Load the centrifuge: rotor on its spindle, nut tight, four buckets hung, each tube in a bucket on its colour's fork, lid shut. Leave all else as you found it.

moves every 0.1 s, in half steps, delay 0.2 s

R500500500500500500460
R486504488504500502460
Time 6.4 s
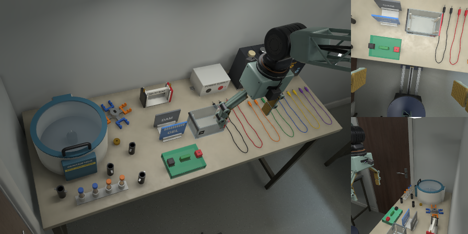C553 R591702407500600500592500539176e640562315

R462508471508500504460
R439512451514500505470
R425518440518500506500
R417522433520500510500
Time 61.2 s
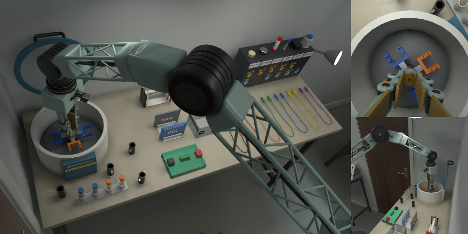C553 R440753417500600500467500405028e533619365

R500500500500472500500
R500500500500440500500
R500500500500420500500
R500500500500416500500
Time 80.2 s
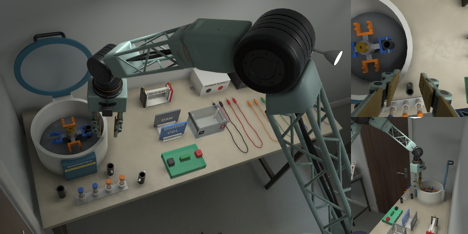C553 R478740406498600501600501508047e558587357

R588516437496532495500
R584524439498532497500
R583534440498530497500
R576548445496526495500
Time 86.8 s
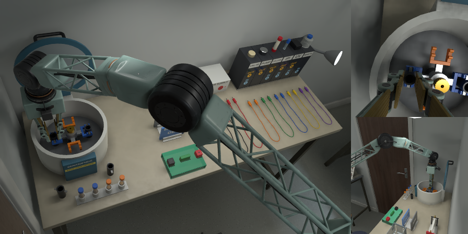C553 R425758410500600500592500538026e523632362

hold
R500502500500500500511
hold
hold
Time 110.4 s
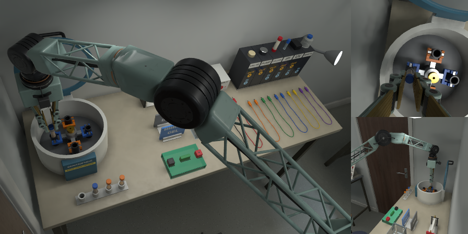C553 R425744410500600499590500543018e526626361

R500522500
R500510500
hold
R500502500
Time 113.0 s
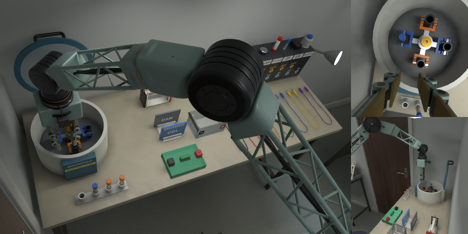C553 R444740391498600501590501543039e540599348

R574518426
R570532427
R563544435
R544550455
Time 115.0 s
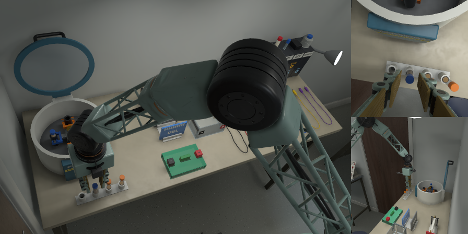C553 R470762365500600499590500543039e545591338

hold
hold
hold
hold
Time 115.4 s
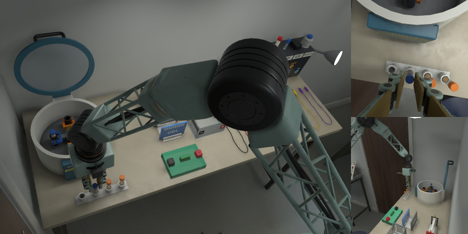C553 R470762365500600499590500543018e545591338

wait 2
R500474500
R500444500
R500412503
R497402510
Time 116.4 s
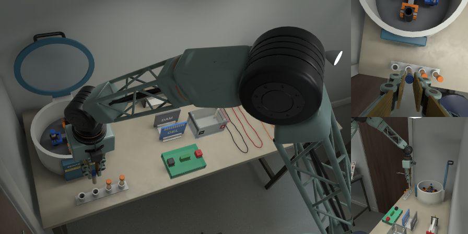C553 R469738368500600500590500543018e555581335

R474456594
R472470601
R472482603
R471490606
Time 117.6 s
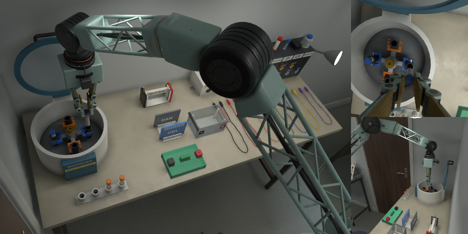C553 R455732423501600498590500543018e547602365

R500502500
hold
R500504500
R502516499
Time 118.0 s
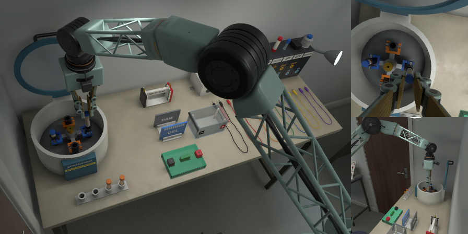C553 R455734423500600499590500543018e546604366

R500528497
R500536497
R500538500
R500546500
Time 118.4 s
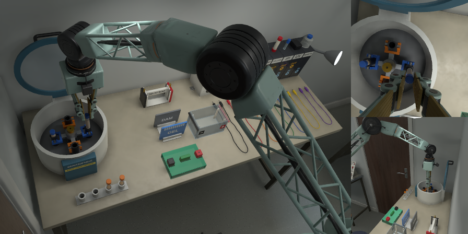C553 R455738423500600499590500543018e546604366

R500554500
R502548499
R500532500
R500514500
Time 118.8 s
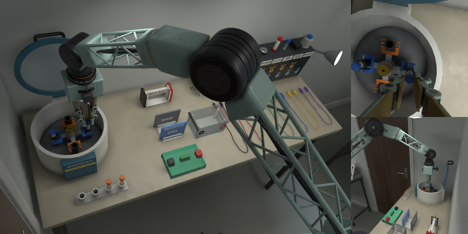C553 R455748423501600499590500543018e543608368

hold
hold
hold
R500502500500500500513
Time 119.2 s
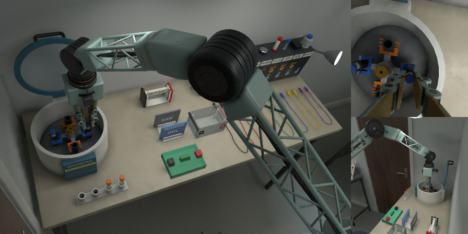C553 R455751423500600499590500543018e542610368

hold
hold
hold
hold
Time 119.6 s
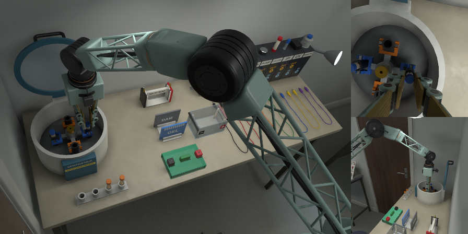C553 R455751423500600499590500543027e542610368

hold
hold
hold
hold
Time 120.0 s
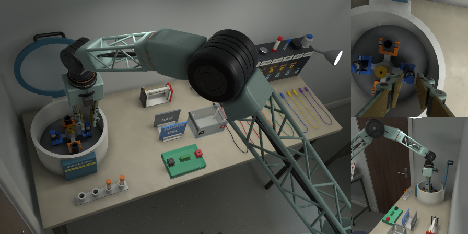C553 R455751423500600499590500543031e542610368

R502474499
R502452493
R515444468
R530462438500500500508
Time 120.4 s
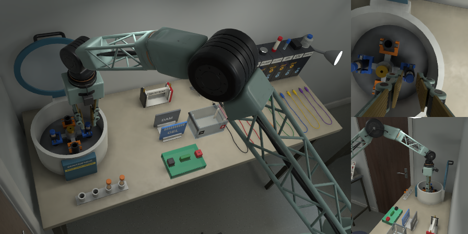C553 R455748423500600499590500543031e543609368

R543480413
R549490401
R551500397
R553502395
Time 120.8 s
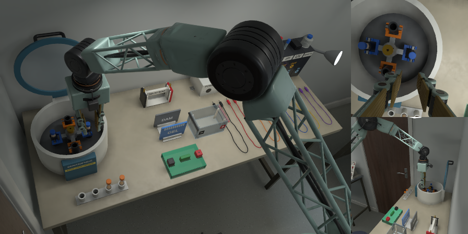C553 R462741409499600500590501543040e549597360

R554508397
R552516398
R551524399
R546536406
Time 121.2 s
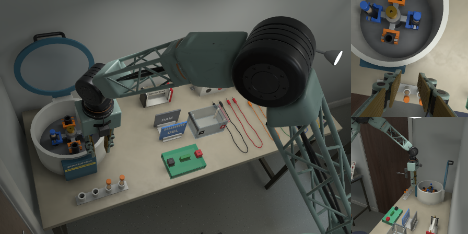C553 R473742387499600501590501543039e555585347

R532546434
R517550464
R507534487
R502514496
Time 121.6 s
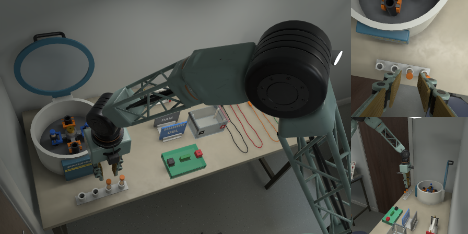C553 R481750370499600501590500543039e557580338

hold
hold
hold
hold
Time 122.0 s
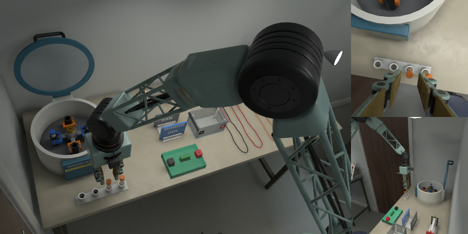C553 R481753369500600500590500543039e555582339

R500520500
R502538499
R500546500
R500534500
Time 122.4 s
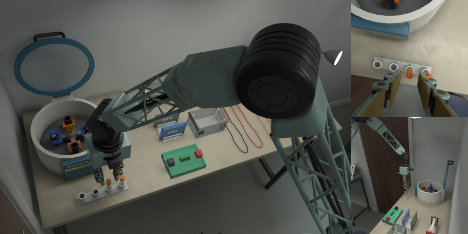C553 R482756369500600499590500543039e554582339

R500520500
hold
hold
R502500499500500500477
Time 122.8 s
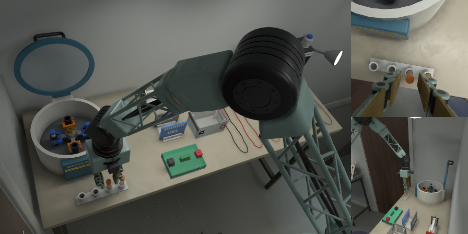C553 R481762369500600499590500543039e550586341

hold
R500500500
hold
hold
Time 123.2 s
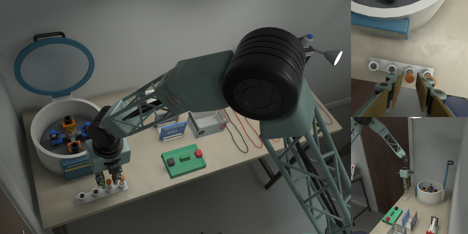C553 R482762369500600499590500543025e550586341

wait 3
R500472500
R500442500
R500412503
R493404508
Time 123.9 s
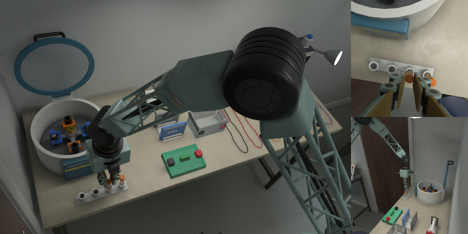C553 R481761369500600499590500543018e551586341

R481400518
R467404529
R451420544
R438436557
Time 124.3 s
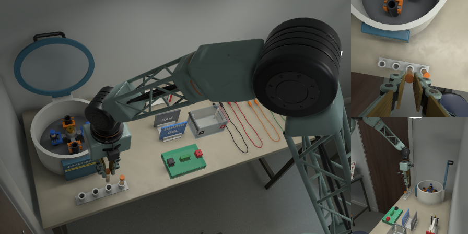C553 R480741371500600500590501543018e561577337

R428456567
R421474572
R418488574
R420498573
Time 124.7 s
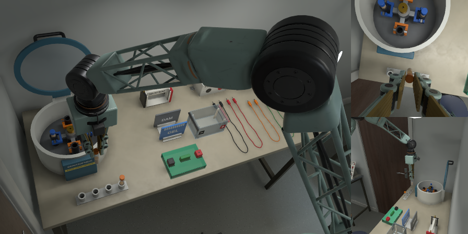C553 R468726382501600499590500543018e559580341

R426518568
R434538559
R457552539
R479554519
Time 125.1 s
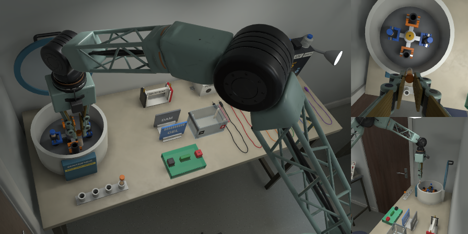C553 R452725396502600498590499543018e548593350

R495534507
R498514501
hold
R500500500
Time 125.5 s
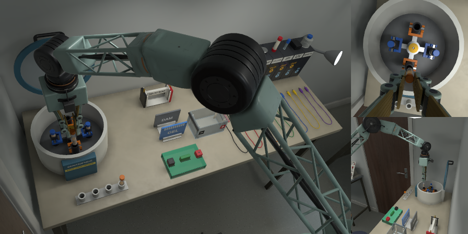C553 R446734402501600499590499543018e541602354

hold
hold
R498514501
R498528501
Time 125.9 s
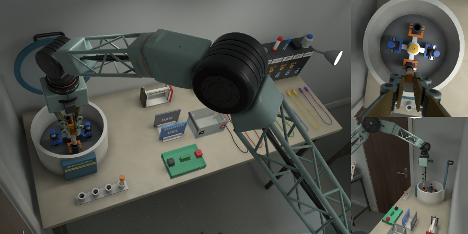C553 R446734402500600499590500543018e542601354

R497540500
R500540500
R500548500
R500554500
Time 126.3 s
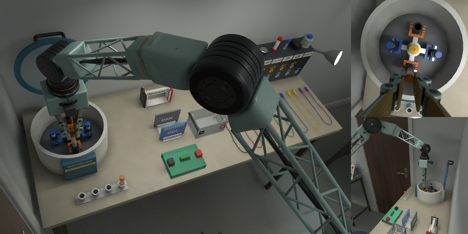C553 R446739402500600499590500543018e540603355

R500546500
R500530500
R500516500
hold
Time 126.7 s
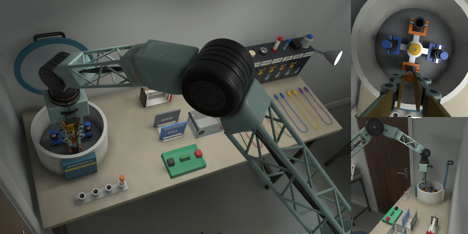C553 R446749402501600499590500543018e537607356

hold
hold
hold
hold
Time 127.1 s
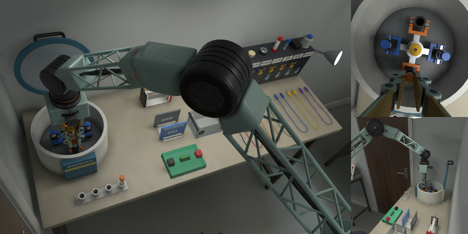C553 R446751402500600499590500543018e537608356

R500502500500500500513
hold
hold
hold
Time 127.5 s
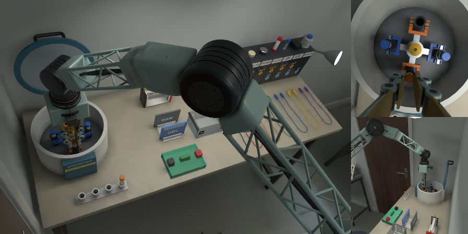C553 R446751402500600499590500543020e537608356

R500498500
hold
hold
hold
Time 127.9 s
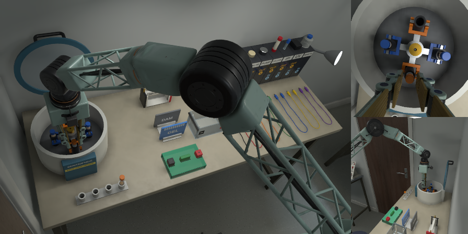C553 R446751402500600499590500543031e537608356

hold
R500496500
R500476500
R503454498
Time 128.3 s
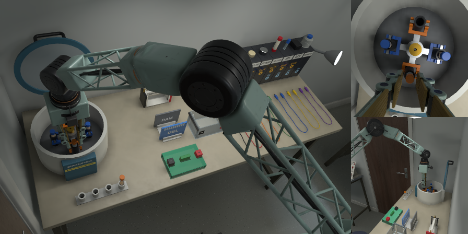C553 R446751402500600499590500543031e537608356

R520450490
R540462476500500500508
R566478461
R587488449
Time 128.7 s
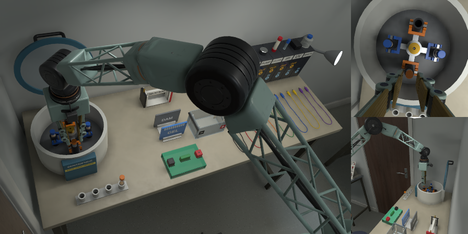C553 R447744401500600500590500543031e540603355

R598498444
R598502444
R598508444
R596512445
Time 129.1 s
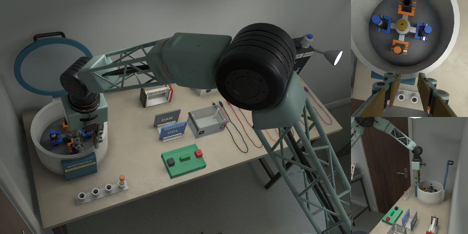C553 R464741391499600500590501543039e551589348

R594524444
R585536449
R561548465
R534550481
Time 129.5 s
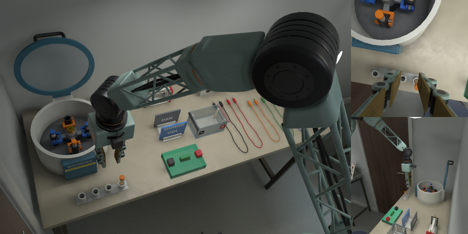C553 R484744379498600501590501543039e562578342

R512534493
hold
hold
hold
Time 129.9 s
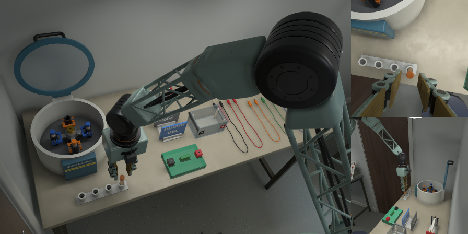C553 R493753374499600500590501543039e562578342

R501522502
R501540502
R500546503
R500534500
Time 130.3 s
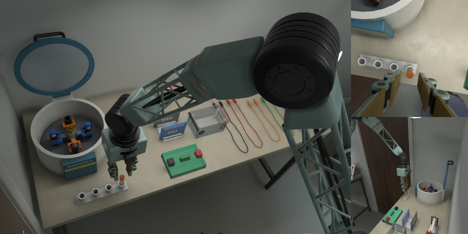C553 R493754374500600500590500543039e560579342

R500518500
hold
R500498500
R500500500500500500477
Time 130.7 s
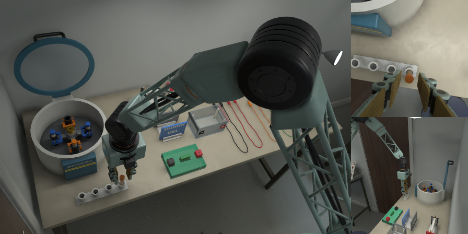C553 R493762374501600499590500543039e556583345

hold
hold
hold
hold
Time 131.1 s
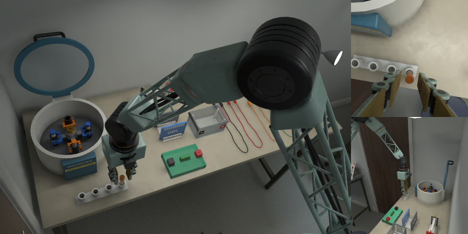C553 R493762374500600499590500543039e556583345

hold
hold
hold
hold
hold
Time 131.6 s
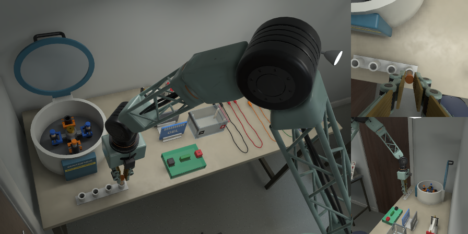C553 R493762374500600499590500543018e556583345

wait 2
R500468500
R498436501
R497404502
R490398510
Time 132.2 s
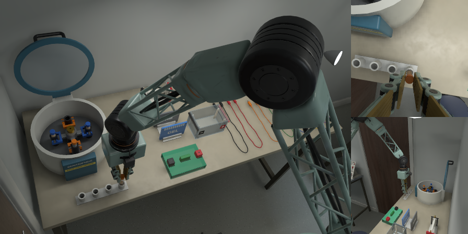C553 R493758375500600499590500543018e557582344

R474396525
R458404540
R440426557
R429444568
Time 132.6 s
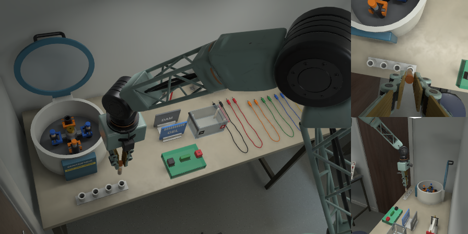C553 R489737378500600500590500543018e567573340

R420464576
R418478580
R416488581
R414496582502500503500
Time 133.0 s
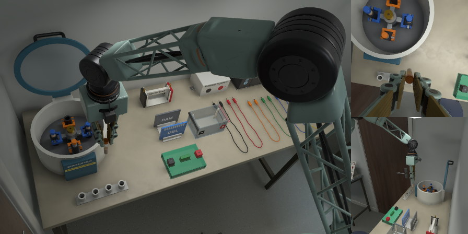C553 R475725392501600499590499543018e564577345

R414506582
R414508582
R413512583
R413516581
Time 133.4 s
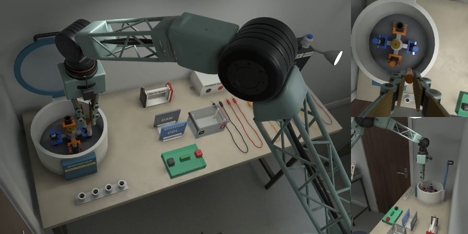C553 R457724409502600498590499543018e552591355

R418524580
R424534575
R443546557
R463550534
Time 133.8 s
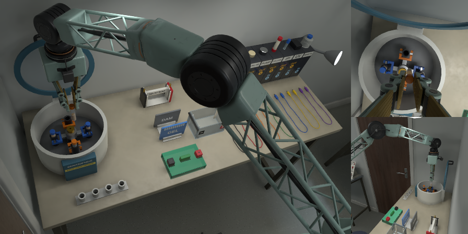C553 R440727425502600498590499543018e539612367

R481534515
R494516505
hold
hold
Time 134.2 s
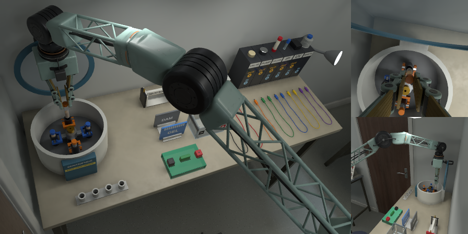C553 R434735432501600499590499543018e532628373

R497516500
R496528501
R496538501
R498540501
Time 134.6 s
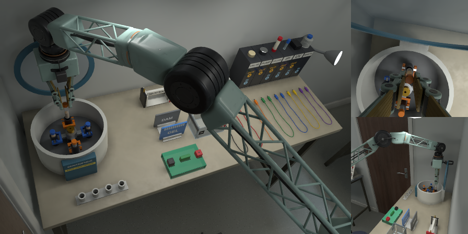C553 R434736432500600499590500543018e532627372

R500548500
R500554500
R500546500
R500530500
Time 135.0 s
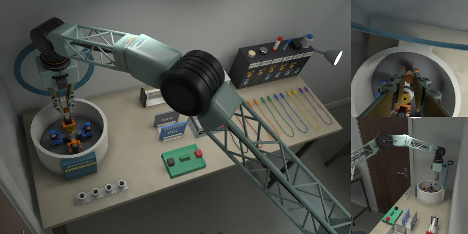C553 R433746432500600499590500543018e530630373

R500516500
hold
R502502499
hold
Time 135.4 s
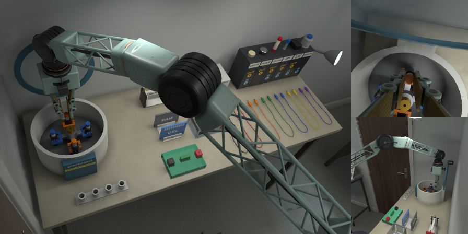C553 R433751432500600500590500543018e529633374

hold
hold
hold
hold
